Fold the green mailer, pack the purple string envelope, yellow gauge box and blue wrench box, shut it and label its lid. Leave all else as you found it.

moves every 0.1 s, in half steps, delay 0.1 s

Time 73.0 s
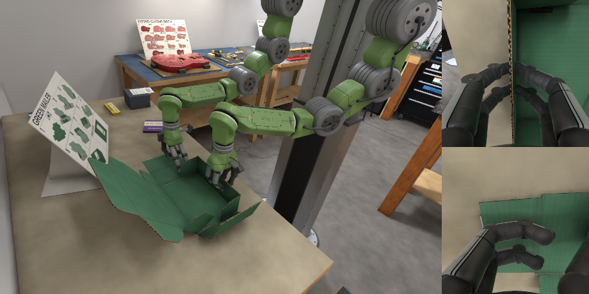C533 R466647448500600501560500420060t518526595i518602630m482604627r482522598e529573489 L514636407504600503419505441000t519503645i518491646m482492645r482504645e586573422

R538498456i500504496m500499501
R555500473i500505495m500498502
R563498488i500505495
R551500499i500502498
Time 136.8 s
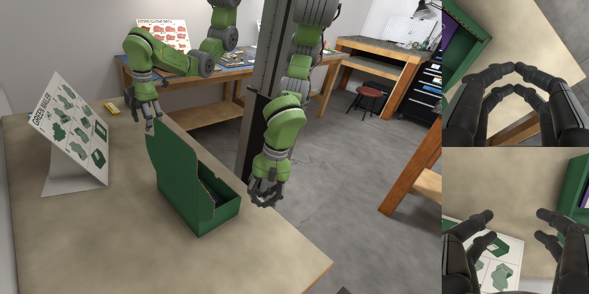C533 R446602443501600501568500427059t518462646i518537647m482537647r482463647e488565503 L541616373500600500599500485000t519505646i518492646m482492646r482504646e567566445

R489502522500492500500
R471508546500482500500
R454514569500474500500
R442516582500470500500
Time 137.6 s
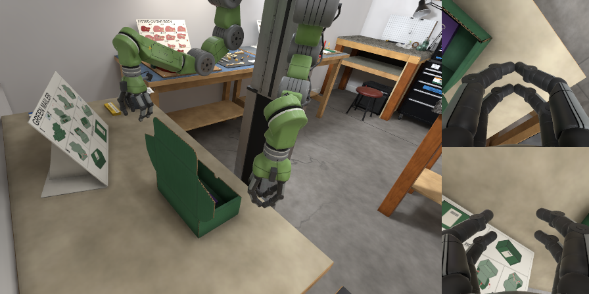C533 R430607467501600500588499453059t518462646i518537647m482537647r482463647e487566513 L541616373500600500599500485000t519505646i518492646m482492646r482504646e567566445

R441518587502468501500
R441518587502466501500
R440518588502466501500
R440518588502468501500
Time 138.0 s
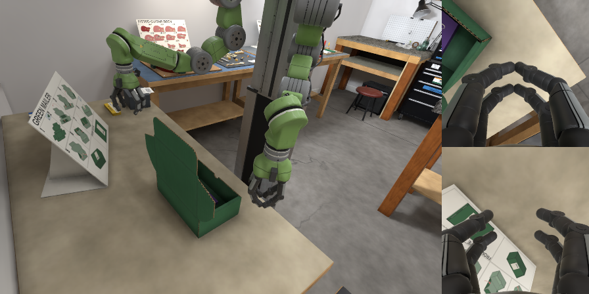C533 R416612488501600500598499479059t518462646i518537647m482537647r482463647e484566519 L541616373500600500599500485000t519505646i518492646m482492646r482504646e567566445

R440516585500468503500
R441516587500466503500
R440516588502466501500
R441518587502466501500
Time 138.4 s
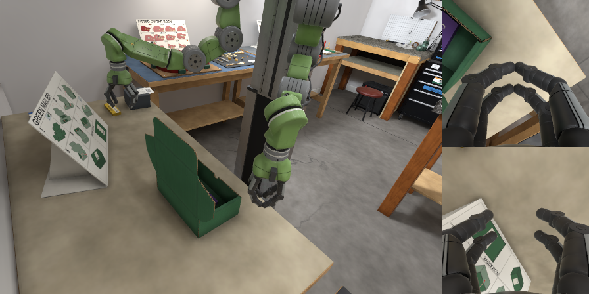C533 R403616506501600500600499503059t518462646i518537647m482537647r482463647e477565523 L541616373500600500599500485000t519505646i518492646m482492646r482504646e567566445

R440518585500466503500
R440516585500468503500
R441516587502468501500
R441518587502466501500
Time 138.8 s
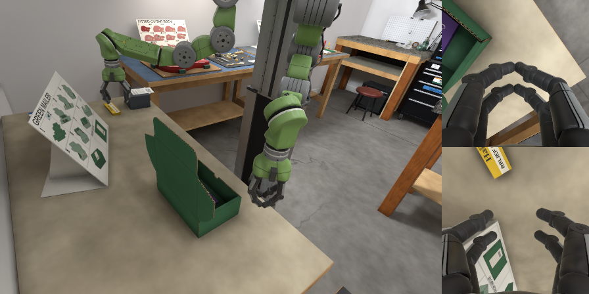C533 R392619522501600499597499524059t518462646i518537647m482537647r482463647e470563527 L541616373500600500599500485000t519505646i518492646m482492646r482504646e567566445

R441520584500466503500e444464528 Le500502500
R441524584500468503500
R446536578500468503500
R454548569500468503500
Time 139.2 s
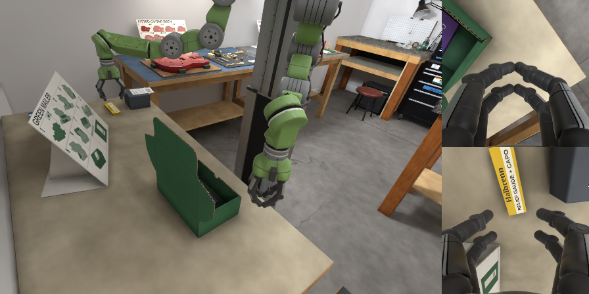C533 R378626542501600499587499550059t518462646i518537647m482537647r482463647e454556535 L541616373500600500599500485000t519505646i518492646m482492646r482504646e567566445

R472552542500474503500
R490548515502480504500
R500528500
hold
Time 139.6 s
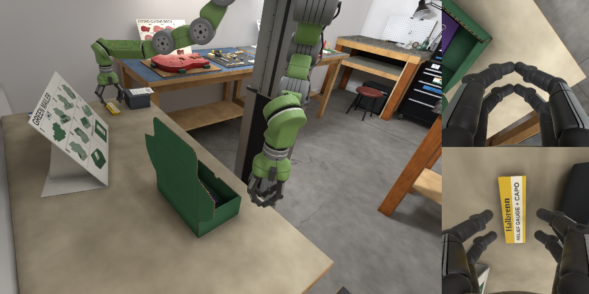C533 R374636548501600500578500562059t518462646i518537647m482537647r482463647e449555538 L541616374500600500599500485000t519505646i518492646m482492646r482504646e567566445

R503498497
hold
R501502498
R500516500
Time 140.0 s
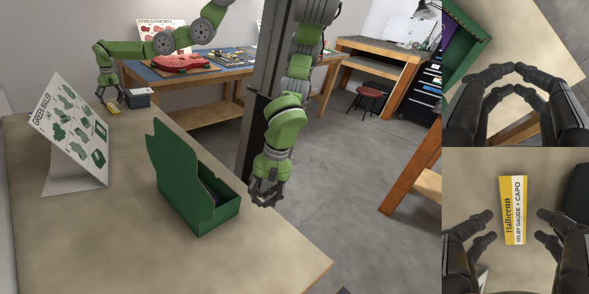C533 R374636548500600500578500562059t518462646i518537647m482537647r482463647e449555538 L541616373500600500599500485000t519505646i518492646m482492646r482504646e567566445

R502534501
R502540501
R502534501
R503520500
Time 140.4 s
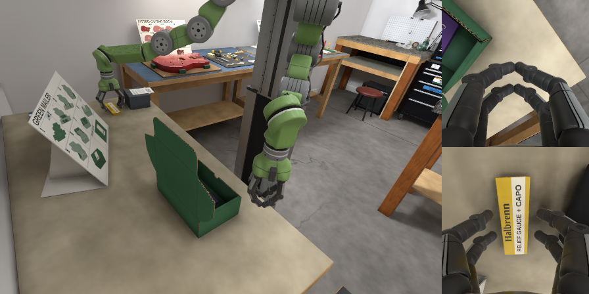C533 R374643548500600500578500562059t518462646i518537647m482537647r482463647e447555538 L541616374500600500599500485000t519505646i518492646m482492646r482504646e567566445

hold
hold
Rt500503500i500497500m500497500r500503500
Rt500508500i500492500m500492500r500509500
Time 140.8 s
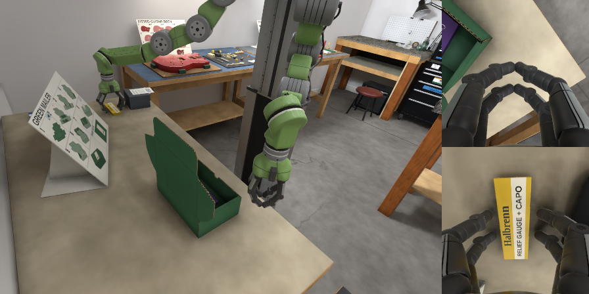C533 R374645548500600500578500562059t518462646i518537647m482537647r482463647e446555538 L541616373500600500599500485000t519505646i518492646m482492646r482504646e567566445

Rt500512500i500488500m500488500r500512500
Rt500512500i500488500m500488500r500512500
Rt500503499i500495499m500495499r500505499
Rt500513495i500480493m500480493r500520493
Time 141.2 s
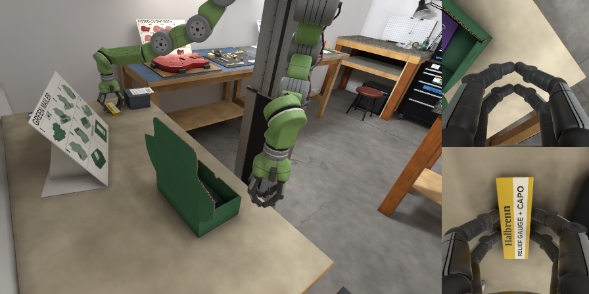C533 R374644548500600500578500562039t518473647i518528647m482528647r482472647e446556538 L541616373500600500599500485000t519505646i518492646m482492646r482504646e567566445

Rt500526489i500463483m500463483r500537483
Rt500534484i500454475m500454474r500546474
R502494501m500455475r500545475 Li500504499
R502474501i500456476
R502448501t500531485r500544476
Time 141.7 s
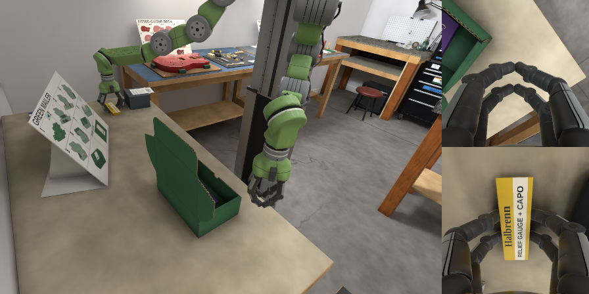C533 R374645548500600500578500562034t518475645i518525645m482525645r482475645e446556538 L541616374500600500599500485000t519505646i518492646m482492646r482504646e567566445

R503420500
R504408498
R501434498
R503472500
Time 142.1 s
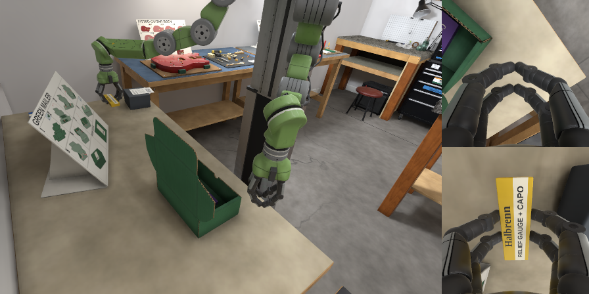C533 R374630548499600500578501562034t518475645i518525645m482525645r482475645e450555538 L541616374500600500599500485000t519505646i518492646m482492646r482504646e567566445

hold
hold
hold
hold
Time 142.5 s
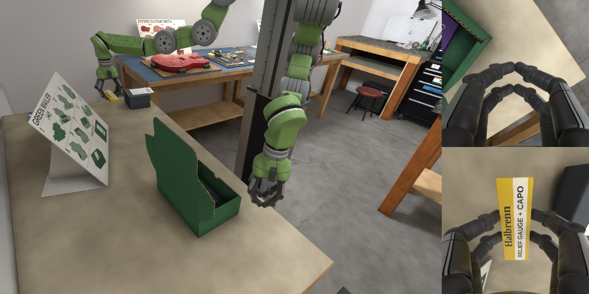C533 R374627548500600500578500562034t518475645i518525645m482525645r482475645e450554538 L541616373500600500599500485000t519505646i518492646m482492646r482504646e567566445

R504496498
R505496497
hold
hold
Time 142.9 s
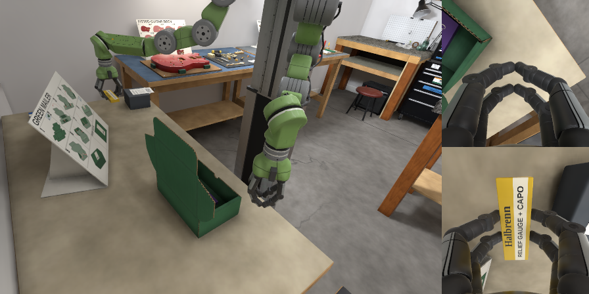C533 R374627548500600500578500562034t518475645i518525645m482525645r482475645e450554537 L541616374500600500599500485000t519505646i518492646m482492646r482504646e567566445

hold
R521496481
R541494459 Li500503498
R562494437
R574492424
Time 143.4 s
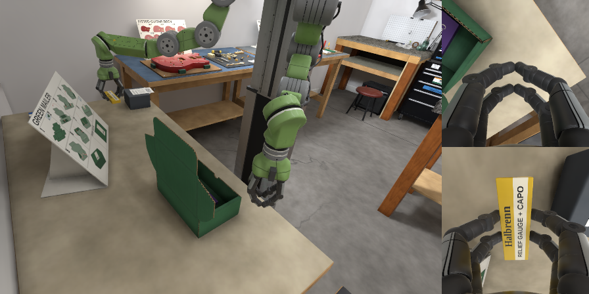C533 R379627542500600500578500562034t518475645i518525645m482525645r482475645e459558534 L541616374500600500599500485000t519505646i518492646m482492646r482504646e567566445

R579492417
R579492417
R578494419
R578494419
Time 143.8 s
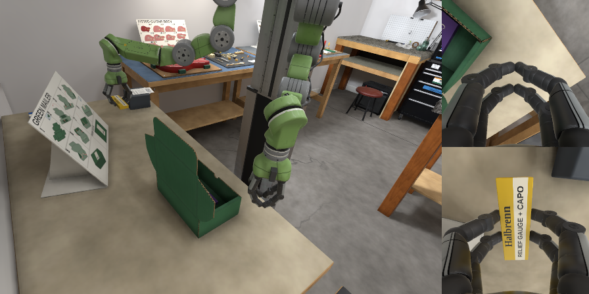C533 R393625527499600500578501562034t518475645i518525645m482525645r482475645e471563529 L541616373500600500599500485000t519505646i518492646m482492646r482504646e567566445

R575494419
R576494418
R578494419
R579494417
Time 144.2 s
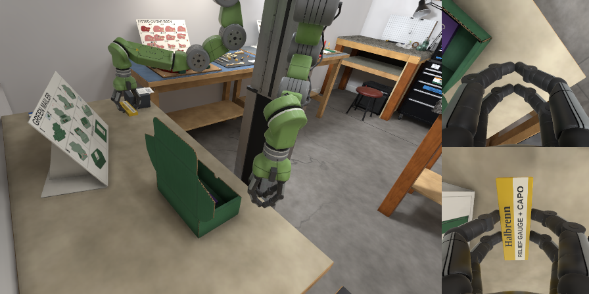C533 R411624507499600501578500562034t518475645i518525645m482525645r482475645e488566525 L541616373500600500599500485000t519505646i518492646m482492646r482504646e567566445

R578494419
R578494419
R576494420
R575494419
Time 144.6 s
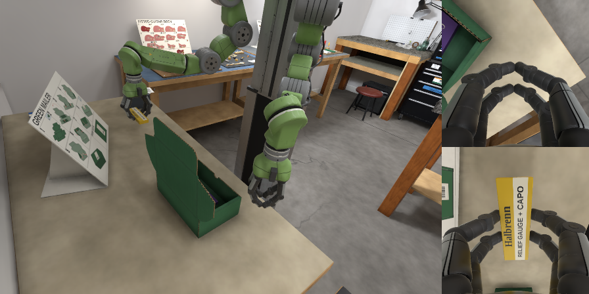C533 R425623492499600501578500562034t518475645i518525645m482525645r482475645e495567524 L541616373500600500599500485000t519505646i518492646m482492646r482504646e567566445

R576492418
R578492419
R578494419
R578496419
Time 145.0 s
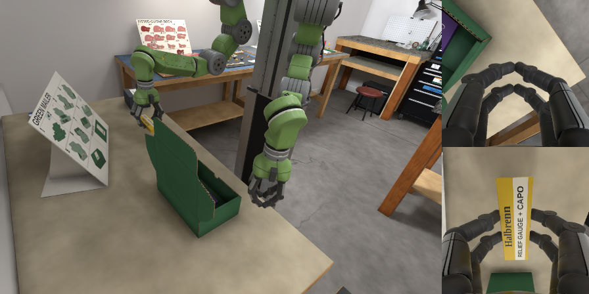C533 R440621475499600501578500562034t518475645i518525645m482525645r482475645e499568524 L541616373500600500599500485000t519505646i518492646m482492646r482504646e567566445

R576494418
R576492418
R575492419
R578492419
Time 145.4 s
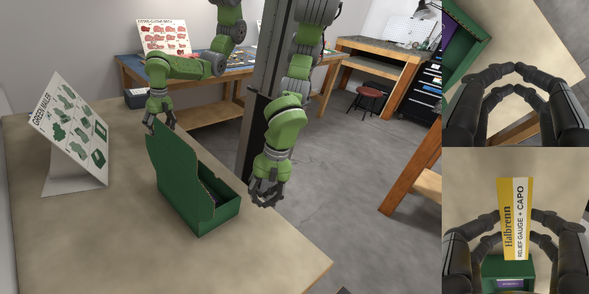C533 R456620457499600501578500562034t518475645i518525645m482525645r482475645e500569520 L541616373500600500599500485000t519505646i518492646m482492646r482504646e567566445

R578492419
R576492418
R576492418
R578492419
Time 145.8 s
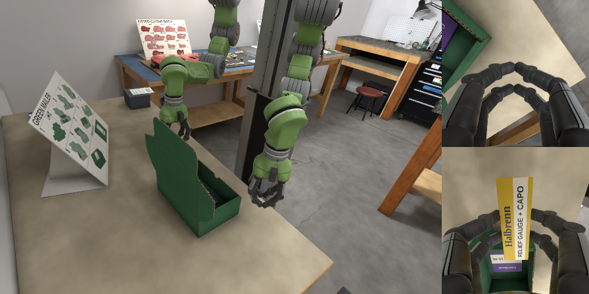C533 R472619440499600501578500562034t518475645i518525645m482525645r482475645e499568511 L541616373500600500599500485000t519505646i518492646m482492646r482504646e567566445

R578492419
R576492418
R572492417 Li500504499
R566494414
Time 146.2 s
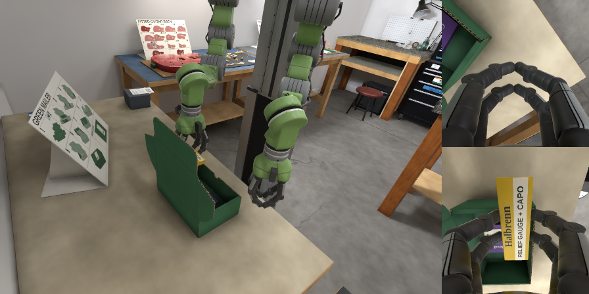C533 R488618422499600501578500562034t518475645i518525645m482525645r482475645e501566497 L542616373500600500599500485000t519505646i518492646m482492646r482504646e567566445

R553496408497498497500
R533498407
R500500426
R474504454
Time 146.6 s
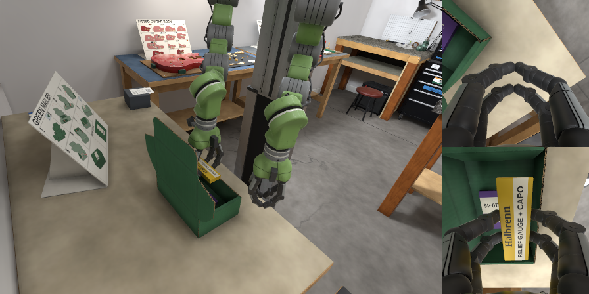C533 R499618403500600501578499563034t518475645i518525645m482525645r482475645e503560480 L542616373500600500599500485000t519505646i518492646m482492646r482504646e567566445

R473502479
hold
hold
hold
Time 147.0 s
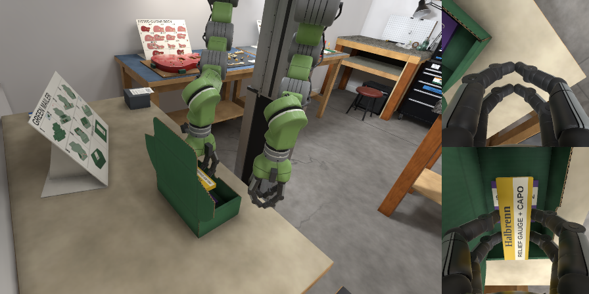C533 R495618397501600500578499563034t518475645i518525645m482525645r482475645e501557474 L541616373500600500599500485000t519505646i518492646m482492646r482504646e567566445

hold
hold
R499500502
R497500503
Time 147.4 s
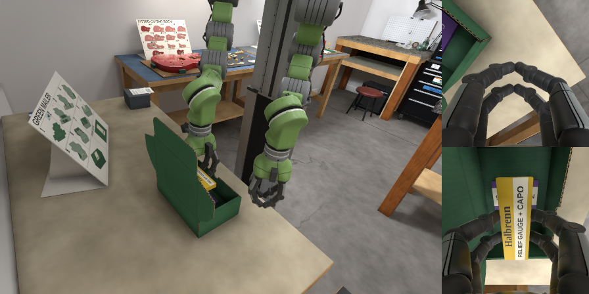C533 R495618397500600500578500563034t518475645i518525645m482525645r482475645e501557474 L542616373500600500599500485000t519505646i518492646m482492646r482504646e567566445

R497500503
hold
hold
R500542503
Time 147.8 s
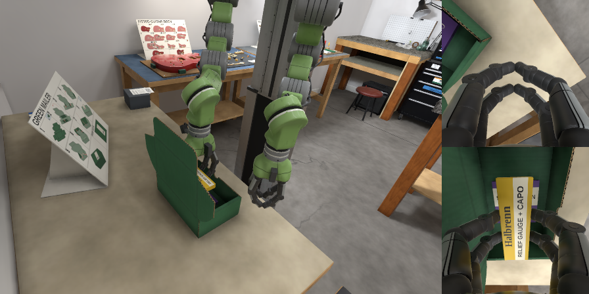C533 R494619397500600500578500563034t518475645i518525645m482525645r482475645e501557474 L541616373500600500599500485000t519505646i518492646m482492646r482504646e567566445

R500586503
R500596506
R500578503
R500556503
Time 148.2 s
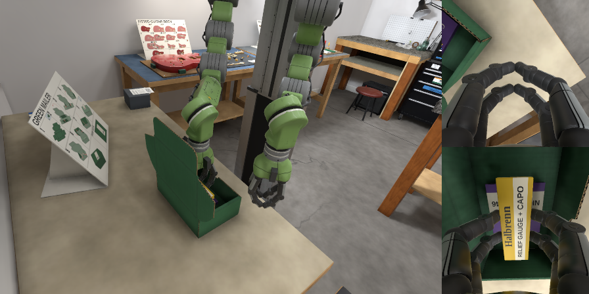C533 R494632397500600501578499563034t518475645i518525645m482525645r482475645e501559473 L542616373500600500599500485000t519505646i518492646m482492646r482504646e567566445

R500534503
R500514503
hold
hold
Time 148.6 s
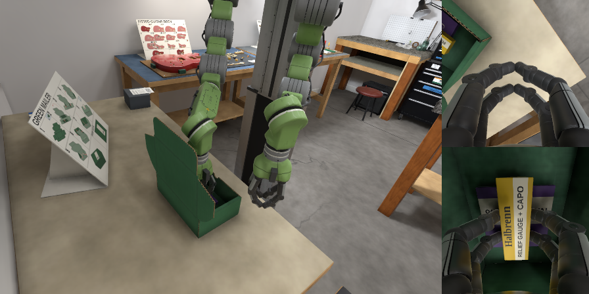C533 R494641397500600500578500563034t518475645i518525645m482525645r482475645e501560472 L542616373500600500599500485000t519505646i518492646m482492646r482504646e567566445

R500498503
hold
hold
Li500503499
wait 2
Rt500516495i500475491m500475491r500524491
Rt500499500i500499500m500499500r500501500
Ri500501500m500501500r500499500
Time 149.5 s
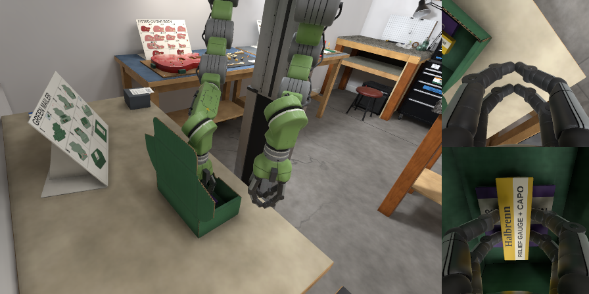C533 R494641397500600500578500563036t518474645i518526646m482526646r482474646e501560472 L542616373500600500599500485000t519505646i518492646m482492646r482504646e567566445

Rt500499500i500501500m500501500r500499500
Rt500499500i500501500m500501500r500499500
Rt500498500i500501500m500501500r500499500
Rt500493500i500507500m500507500r500493500
Rt500493500i500508500m500507500r500491500
Rt500495501r500493501
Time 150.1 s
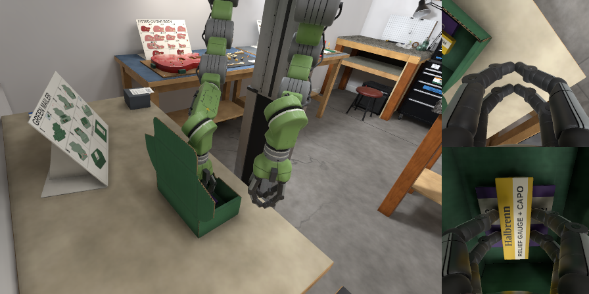C533 R494641397500600500578500563044t518470646i518530646m482530646r482470646e501560472 L542616373500600500599500485000t519505646i518492646m482492646r482504646e567566445

Ri500503501r500497501
R499488504
R499470504
R503448505i500499500
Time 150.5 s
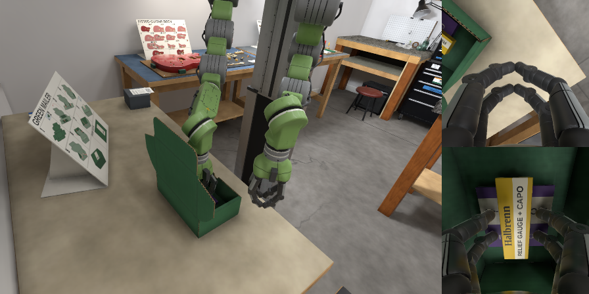C533 R494640397500600500578500563056t518465647i518536647m482535646r482464647e501560472 L542616373500600500599500485000t519505646i518492646m482492646r482504646e567566445

R506428508
R509414511
R512408510
R511428509
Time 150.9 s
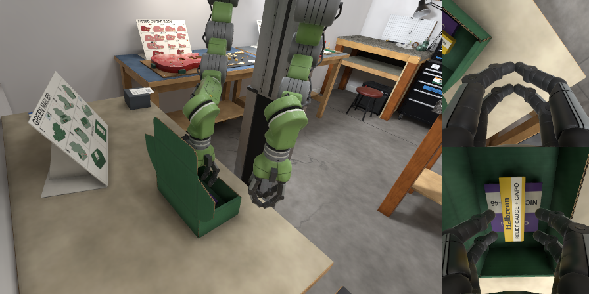C533 R495626398500600499578500563055t518465647i518536647m482535646r482464647e502560476 L542616373500600500599500485000t519505646i518492646m482492646r482504646e567566445

R506464505503500500500
hold
hold
R482496524500498500500t500497500i500503500m500503501r500498500 L500478500r500496498
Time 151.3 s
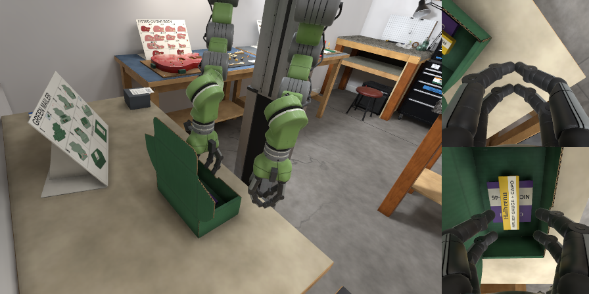C533 R497617399500600500578500563055t518465647i518536647m482535646r482464647e502558476 L542616373500600500599500485000t519505646i518492646m482492646r482504646e567566445

R464492548500494500500t500494500i500506500m500506501r500495500 L500454500
R446488572500492500500 L498432499
R434486586500490500500 L498420499
R430486590502490501500 L498416496
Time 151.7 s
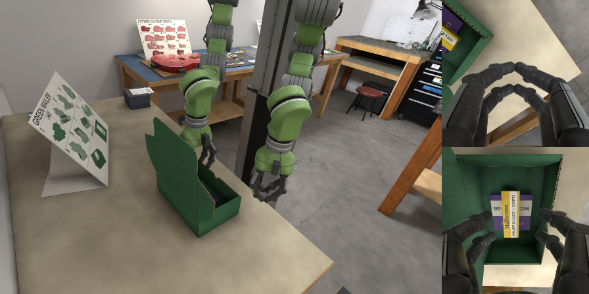C533 R490616407500600500576500566064t518460647i518540647m482540647r482460647e500562484 L541608372500600500599500485000t519505646i518492646m482491646r482504646e567562444

R430486590502490501500 L500418494
R430488590502490501500 L500432494
R430488590503490500500e493506536 L500452497e496474486
R430486590503490500500e492506525 L500474500e496490489
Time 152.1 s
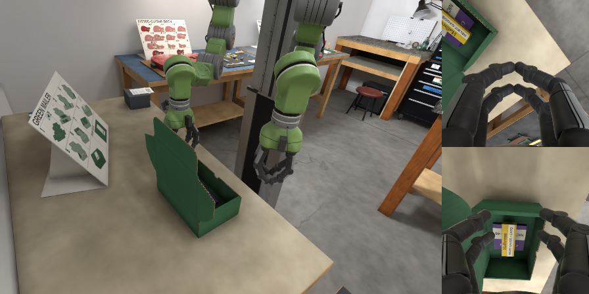C533 R476613426500600499571501571067t518459647i518541647m482541647r482459647e497565499 L541592371500600500599500485000t519505646i518492646m482491646r482504646e566553441

R429486592502490501500
R430488593500490503500
R432488592502490501500
R429486592503490500500
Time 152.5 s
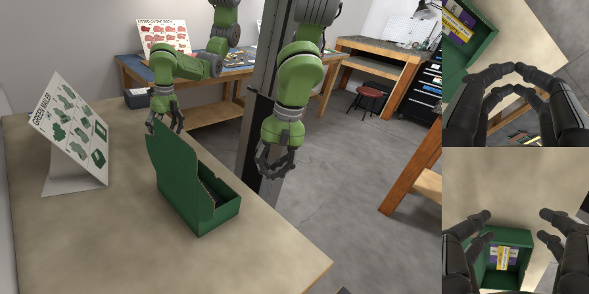C533 R461610444500600499565501576067t518459647i518541647m482541647r482459647e496567511 L541589371500600500599500485000t519505646i518492646m482491646r482504646e565551440

R429486592502488501500 L502498501
R430488590502488501500
R432488589502490501500
R430486590502490501500
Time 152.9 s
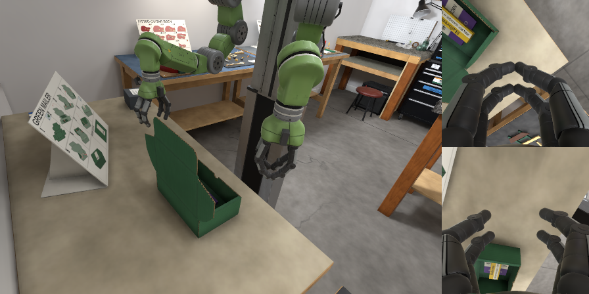C533 R447608463500600499559501581067t518459647i518541647m482541647r482459647e496565519 L541588371500600500599500485000t519505646i518492646m482491646r482504646e565551439

R430486590502490501500 Lr500497499
R432488592502490501500
R432490594503490500500
R435490594502490501500 Li500504498r500497498
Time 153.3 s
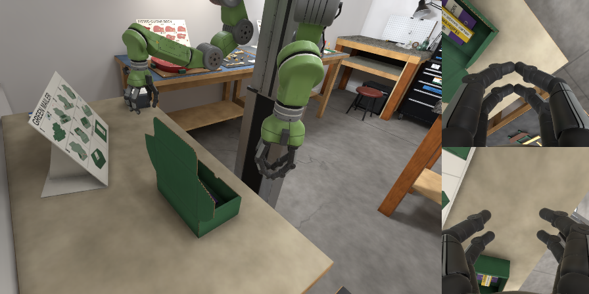C533 R431605484501600499552501585067t518459647i518541647m482541647r482459647e494561523 L541588371500600500599500485000t519505646i518492646m482492646r482505646e565551439

R436490596502490501500
R441494599503488503500
R444496602503488503500
R445496601502490501500
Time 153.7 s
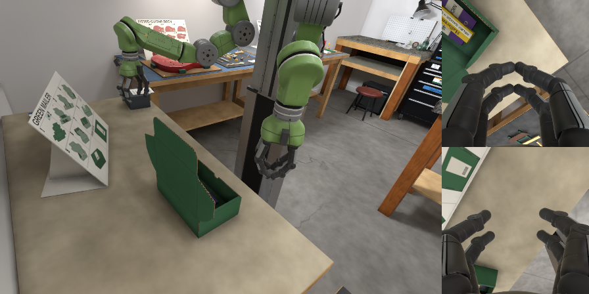C533 R418603504500600500545500589067t518459647i518541647m482541647r482459647e489558525 L541588371500600500599500485000t519505646i518492646m482492646r482505646e565551439

R447498602502490501500
R447498602502490501500
R450498602502490501500
R448498603502490501500
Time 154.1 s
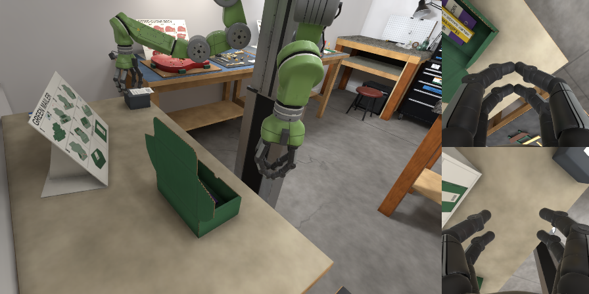C533 R408603522501600500539500592067t518459647i518541647m482541647r482459647e483556528 L541588371500600500599500485000t519505646i518492646m482492646r482505646e565551439

R448498603502490501500 Li500503499
R450498602502490501500
R451498603502490504500 Lr500496499
R450498604502490504500
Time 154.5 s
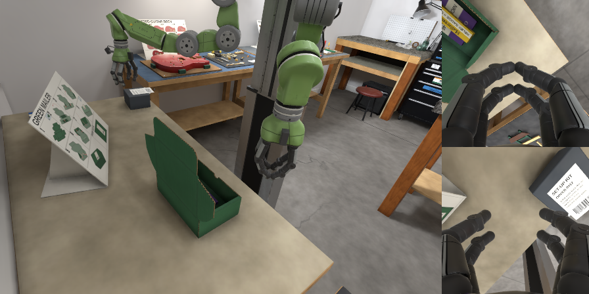C533 R397603544501600500532500595067t518459647i518541647m482541647r482459647e472553534 L541588371500600500599500485000t519505646i518492646m482492646r482505646e565551439

R450498602502490501500
R450498602502488501500
R450498602502488501500
R450498602500490503500
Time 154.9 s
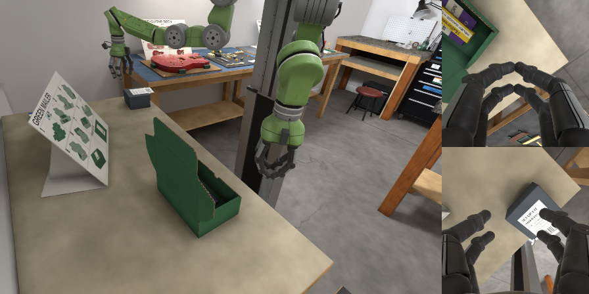C533 R386603565501600500525500597067t518459647i518541647m482541647r482459647e459548544 L541588371500600500599500485000t519505646i518492646m482491646r482504646e565551439

R450496602502490504500
R450496602502490504500e438446560
R451496597502490504500
R459496581502492504500
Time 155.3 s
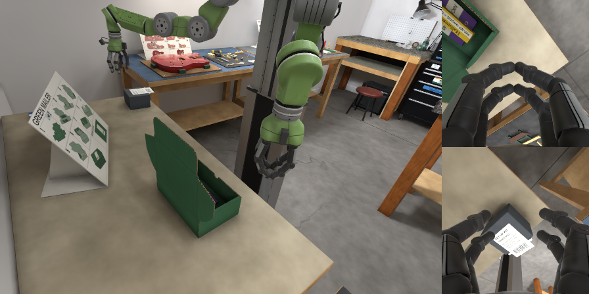C533 R376604587501600499517500598067t518459647i518541647m482541647r482459647e446538556 L541588371500600500599500485000t519505646i518492646m482491646r482504646e565551439

R470494559502494504500
R485496532e480490520 Le500498500
hold
R503498500502500501500
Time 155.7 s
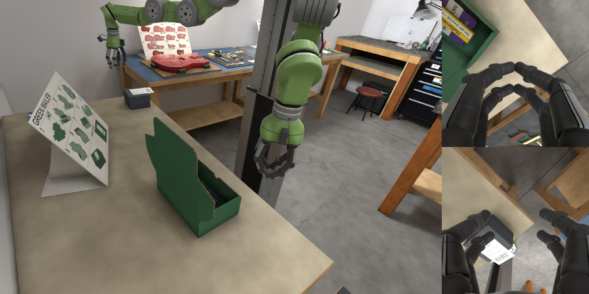C533 R369603600500600500513500599067t518459647i518541647m482541647r482459647e437529565 L541588371500600500599500485000t519505646i518492646m482491646r482504646e565551439

hold
hold
hold
hold
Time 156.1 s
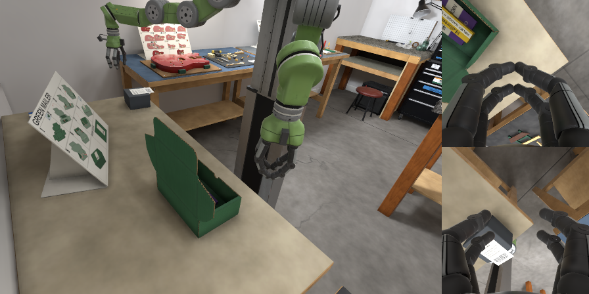C533 R369603600500600500513500599067t518459647i518541647m482541647r482459647e437530565 L541588371500600500599500485000t519505646i518492646m482491646r482504646e565551439

R504498498
R507498498 L506500500
R507496498
hold
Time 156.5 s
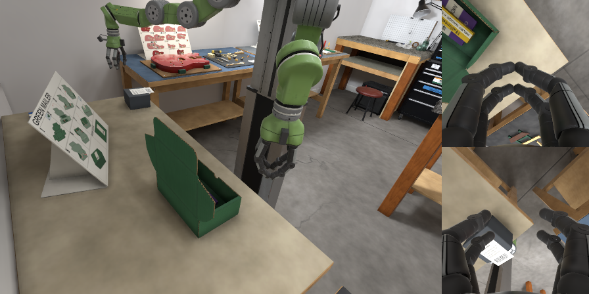C533 R369603600500600500513500599067t518459647i518541647m482541647r482459647e438530565 L541588371500600500599500485000t519505646i518492646m482491646r482504646e565551439

R504498498
hold
B499498502
B496493510
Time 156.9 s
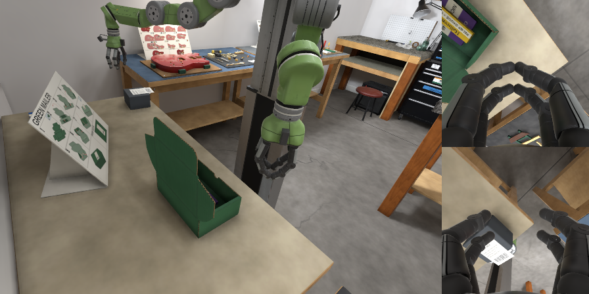C533 R369603599500600500513500599067t518459647i518541647m482541647r482459647e438530565 L541588371500600500599500485000t519505646i518492646m482491646r482504646e565551439

B491484521
L502498504 B486475533
B481467543
B478460553
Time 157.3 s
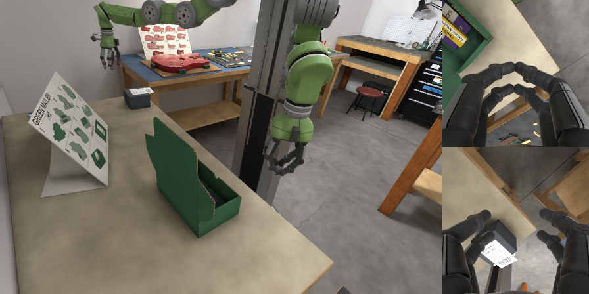C533 R361603594500600501506499600067t518459647i518541647m482541647r482459647e433530565 L549589378500600500600500492000t519505646i518492646m482491646r482504646e568551447

B475454561
B472449568
B470445573
B470441577
